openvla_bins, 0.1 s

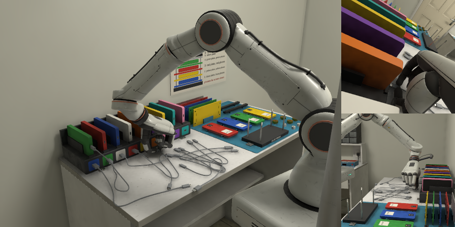R -51 152 1266, 0 90 43, 85 -22 47, 0, tips 23 53 154, 27 80 157, 9 62 93, -14 58 83, -31 58 75. Base. Camera 572, -2 -94 -34

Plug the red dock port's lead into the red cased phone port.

134 120 128 128 128 128 1 128 128 128 128 127 128 128 128 128 128 128 128 128 128 128 128 128 128
